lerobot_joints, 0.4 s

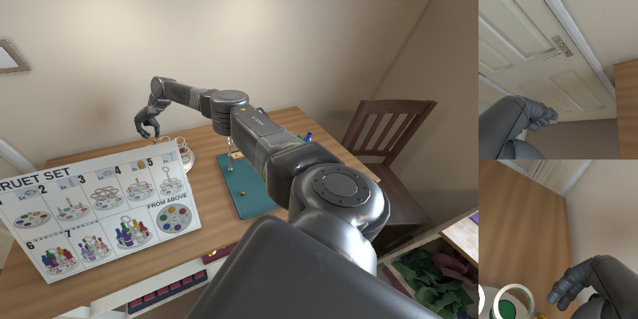R joints 82 32 -83 31 109 -55 -45, 681 -334 113, 0 0 -100, 82 57 0, 23, tips 15 28 125, 23 66 126, 7 66 126, -10 40 65, -21 39 59. L joints 97 29 -45 78 56 -109 33, 566 210 458, 0 0 -100, -100 0 0, 96, tips 15 12 123, 21 -106 124, 4 -106 125, -13 -107 122, -28 -104 102. Torso joints 313. Base. Head -54 46. Camera 54 -66 603, 39 -56 -73, -81 -59 2
{"right_j1.pos": 81.5, "right_j2.pos": 32.2, "right_j3.pos": -82.8, "right_j4.pos": 31.4, "right_j5.pos": 109.4, "right_j6.pos": -55.0, "right_j7.pos": -44.9, "right_grip.pos": 24, "right_thumb_x.pos": 14.7, "right_thumb_y.pos": 27.9, "right_thumb_z.pos": 124.8, "right_index_x.pos": 23.4, "right_index_y.pos": 65.7, "right_index_z.pos": 125.5, "right_middle_x.pos": 6.8, "right_middle_y.pos": 65.8, "right_middle_z.pos": 125.6, "right_ring_x.pos": -9.9, "right_ring_y.pos": 40.3, "right_ring_z.pos": 65.5, "right_little_x.pos": -21.3, "right_little_y.pos": 38.8, "right_little_z.pos": 59.2, "left_j1.pos": 97.0, "left_j2.pos": 29.0, "left_j3.pos": -45.5, "left_j4.pos": 78.4, "left_j5.pos": 56.0, "left_j6.pos": -108.5, "left_j7.pos": 32.8, "left_grip.pos": 100, "left_thumb_x.pos": 15.1, "left_thumb_y.pos": 12.0, "left_thumb_z.pos": 123.1, "left_index_x.pos": 21.1, "left_index_y.pos": -105.6, "left_index_z.pos": 124.2, "left_middle_x.pos": 4.0, "left_middle_y.pos": -106.2, "left_middle_z.pos": 125.3, "left_ring_x.pos": -12.5, "left_ring_y.pos": -106.9, "left_ring_z.pos": 121.5, "left_little_x.pos": -28.1, "left_little_y.pos": -104.4, "left_little_z.pos": 102.2, "t1.pos": 312.7, "forward.pos": 0.0, "left.pos": 0.0, "turn_left.pos": 0.0, "pan.pos": -54.1, "tilt.pos": 46.2}

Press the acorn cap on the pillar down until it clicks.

{"right_j1.pos": 81.3, "right_j2.pos": 31.9, "right_j3.pos": -82.8, "right_j4.pos": 31.2, "right_j5.pos": 109.3, "right_j6.pos": -54.7, "right_j7.pos": -44.9, "right_grip.pos": 7, "right_thumb_x.pos": 14.8, "right_thumb_y.pos": 36.7, "right_thumb_z.pos": 124.8, "right_index_x.pos": 23.4, "right_index_y.pos": 57.6, "right_index_z.pos": 125.6, "right_middle_x.pos": 6.0, "right_middle_y.pos": 57.1, "right_middle_z.pos": 125.7, "right_ring_x.pos": -10.0, "right_ring_y.pos": 40.4, "right_ring_z.pos": 65.7, "right_little_x.pos": -21.2, "right_little_y.pos": 38.8, "right_little_z.pos": 59.7, "left_j1.pos": 97.0, "left_j2.pos": 29.0, "left_j3.pos": -45.5, "left_j4.pos": 78.4, "left_j5.pos": 56.0, "left_j6.pos": -108.5, "left_j7.pos": 32.8, "left_grip.pos": 100, "left_thumb_x.pos": 15.1, "left_thumb_y.pos": 12.0, "left_thumb_z.pos": 123.1, "left_index_x.pos": 21.1, "left_index_y.pos": -105.6, "left_index_z.pos": 124.2, "left_middle_x.pos": 4.0, "left_middle_y.pos": -106.2, "left_middle_z.pos": 125.3, "left_ring_x.pos": -12.5, "left_ring_y.pos": -106.9, "left_ring_z.pos": 121.5, "left_little_x.pos": -28.1, "left_little_y.pos": -104.4, "left_little_z.pos": 102.2, "t1.pos": 312.7, "forward.pos": 0.0, "left.pos": 0.1, "turn_left.pos": 0.0, "pan.pos": -54.0, "tilt.pos": 46.2}
